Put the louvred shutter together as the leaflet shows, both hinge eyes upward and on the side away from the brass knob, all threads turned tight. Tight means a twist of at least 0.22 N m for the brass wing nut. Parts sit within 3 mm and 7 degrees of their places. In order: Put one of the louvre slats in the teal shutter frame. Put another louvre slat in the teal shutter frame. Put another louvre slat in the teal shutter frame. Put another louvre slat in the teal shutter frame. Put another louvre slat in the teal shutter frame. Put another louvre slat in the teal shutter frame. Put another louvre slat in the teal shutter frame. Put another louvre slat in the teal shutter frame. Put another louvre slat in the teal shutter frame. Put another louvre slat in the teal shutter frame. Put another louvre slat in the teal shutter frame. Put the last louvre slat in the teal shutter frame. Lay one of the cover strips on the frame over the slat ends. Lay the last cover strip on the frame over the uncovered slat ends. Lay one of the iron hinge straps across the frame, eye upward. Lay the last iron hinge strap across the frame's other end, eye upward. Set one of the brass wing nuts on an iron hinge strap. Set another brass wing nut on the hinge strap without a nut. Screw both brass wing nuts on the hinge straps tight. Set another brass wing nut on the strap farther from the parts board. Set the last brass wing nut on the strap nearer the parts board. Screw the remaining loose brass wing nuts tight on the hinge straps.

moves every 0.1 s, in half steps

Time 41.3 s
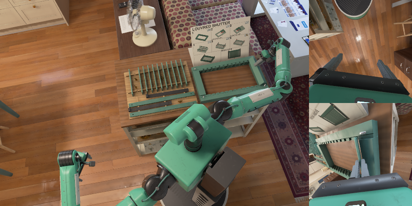C562 R644862503445583489582556514006e648807420 L379812317500600500470500405110e394784229

R492512496
R492510496
R492508496
R496506495
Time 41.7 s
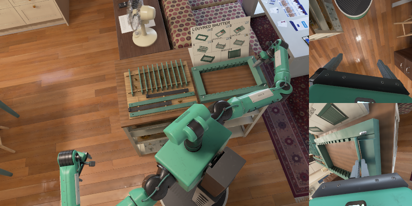C562 R643864502445583489582556514006e648808419 L379812317500600500470500405110e394784229

hold
hold
hold
R499498498500500500510
R499498498500500500506
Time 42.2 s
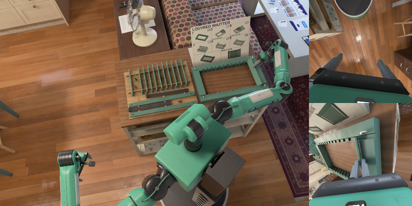C562 R642864502444582489581557514014e649808419 L379812317500600500470500405110e394784229

R502498499
hold
R506492500
R513478501502500499500
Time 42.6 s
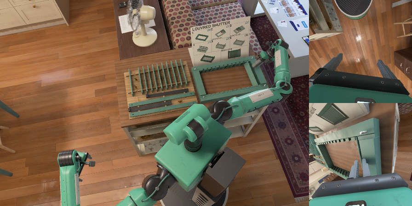C562 R643863502445583489581556514012e649808419 L379812317500600500470500405110e394784229

R505466502501500497512e501496502
R484464504502500495500
R451472506501500491500
R417486506501500487500
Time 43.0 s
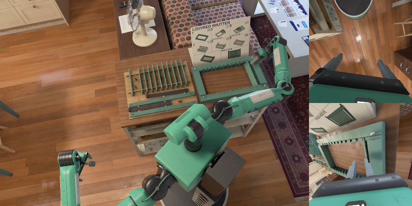C562 R639857504448585490583553514024e649806418 L379812317500600500470500405110e394784229

R391494505503500486500
R382496504503500486500e502496499
R382496504503500484500e497496510
R382496506503500484500e492492524
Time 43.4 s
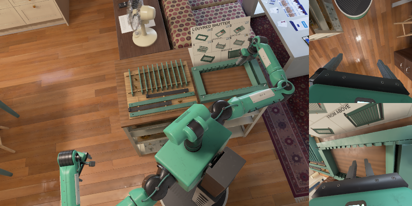C562 R612857506459591492590541515024e650804417 L379812317500600500470500405110e394784229

R382496506503500486500e489488532
R381496506503500486500e484486542
R382496506503500484500e477484553
R382496506503500484500
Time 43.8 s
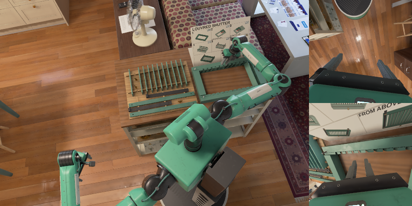C562 R590857507469595494593532516024e646801426 L379812317500600500470500405110e394784229

R382496506503500486500
R384498505503500486500
R382496506503500484500
R382494506503500484500
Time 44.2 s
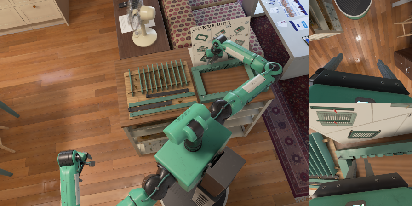C562 R561856509481598496597519517024e637795442 L379812317500600500470500405110e394783229

R383494507503500486500
R385496507503500486500
R383496507503500484500
R385496507503500484500
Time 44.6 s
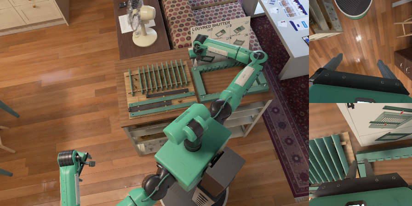C562 R536856511493600498598508517024e620791460 L379812317500600500470500405110e394783229

R389498505503498486500
R406502505504500488500e404480557 Le499502503
R432508502503500490500
R460512502
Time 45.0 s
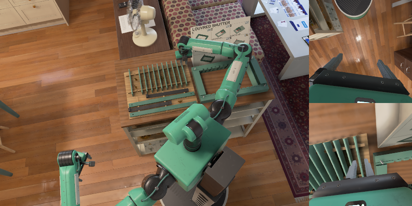C562 R518857512501600499599499517024e601787472 L379812317500600500470500405110e394784229

R485516499
hold
R502500499500500500500
hold
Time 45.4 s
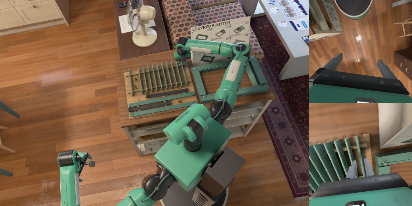C562 R516859512501600499598499517024e599787473 L379812317500600500470500405110e394784229

hold
R501498497
hold
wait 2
R502512499
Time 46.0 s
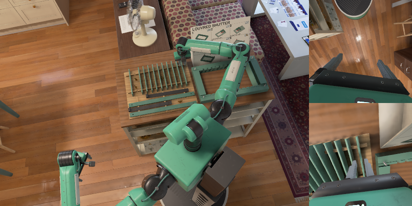C562 R516859512501600499598499517024e599787473 L379812317500600500470500405110e394784229

R502526499501500502500
R502536499
R503538501
R502532499
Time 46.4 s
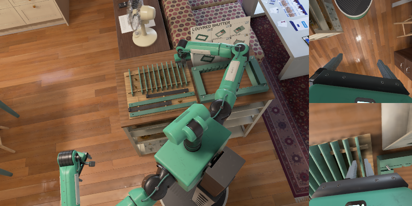C562 R516866513501600500598499517024e598789474 L379812317500600500470500405110e394784229

R502524499
hold
R501502497
R501498497
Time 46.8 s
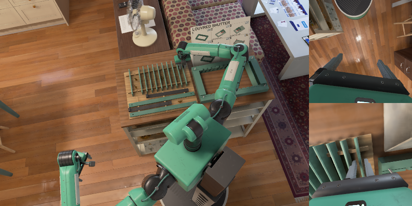C562 R516870513501600500598499518024e598789474 L379812317500600500470500405110e394784229

R502498499500500500476
hold
hold
hold
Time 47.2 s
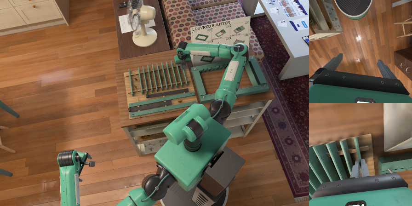C562 R516870513501600500598499518006e597789474 L379812317500600500470500405110e394784229

hold
hold
R501480497
R500460496
R504436483
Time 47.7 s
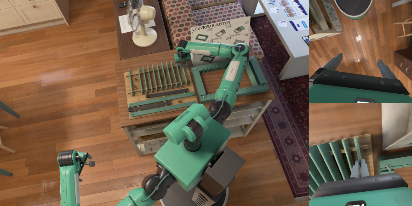C562 R516864512501600500598499517006e598789473 L379812317500600500470500405110e394784229

R511424468501500502500
R531426456500500504500
R552438455498500505500
R582462467497500510500
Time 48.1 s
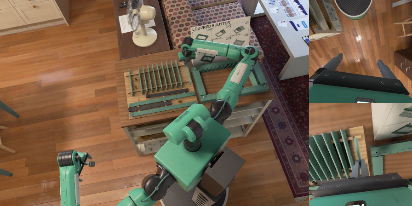C562 R524850504497600500598503517006e609788468 L379812317500600500470500405110e394784229

R603484483497500514500
R617498493496500517500
R618502496496500517500e587532414
R618504496497500516500
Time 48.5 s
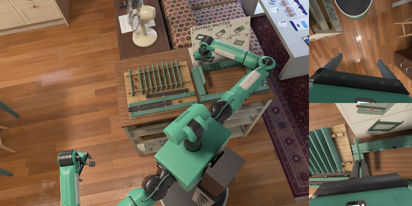C562 R549850503485599497597515517006e630793451 L379812317500600500470500405110e394784229

R616504497497500516500
R619504498497500516500
R619504498497500516500e550530417
R619504498497500516500e541530423
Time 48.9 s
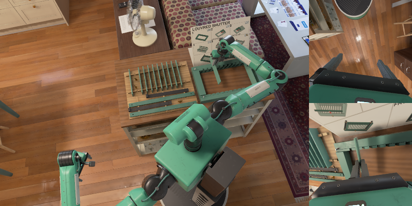C562 R574851502473596495595527517006e643800432 L379812317500600500470500405110e394784229

R617504499497500516500e530528433
R620504500497500516500e524526440
R619504498497500516500
R619504498497500516500
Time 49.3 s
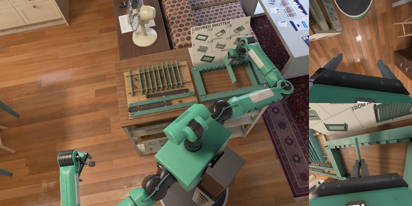C562 R596852503463593494591537516006e649806419 L379812317500600500470500405110e394784229

R619502498497500516500e510512469
R617502499497500516500e504512483
R617502499497500516500e501512491
R613506498497500516500e498506501
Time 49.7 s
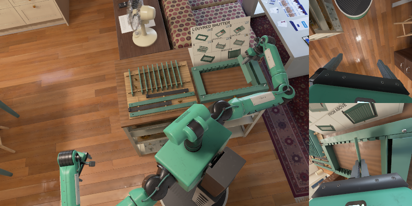C562 R625853502451587491585550515006e650808414 L379812317500600500470500405110e394784229

R602510498497500514500e494504513
R573520496498500511500
R544530497498500507500
R516532496
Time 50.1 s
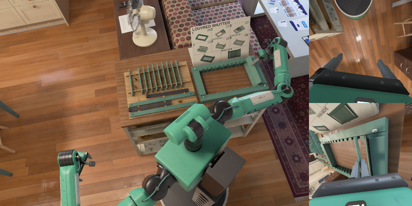C562 R639858502444582490581557514006e649809416 L379812317500600500470500405110e394784229

R496524495500500500500
R492514495
hold
hold
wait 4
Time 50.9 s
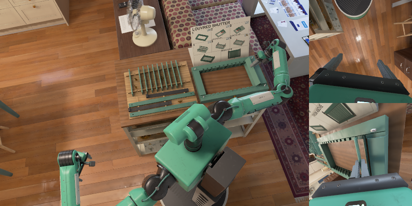C562 R638861501444582490581557514006e649810416 L379812317500600500470500405110e394784229

R497502499
R493506498
R490508497
R490510497
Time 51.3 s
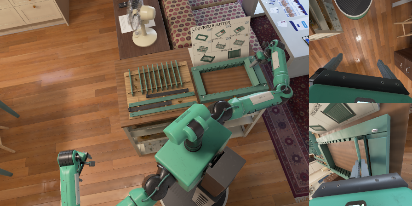C562 R636863501444582490581557514006e649811416 L379812317500600500470500405110e394784229

R492510496500500500500
R492512496
R485518495
R481524494e498516494
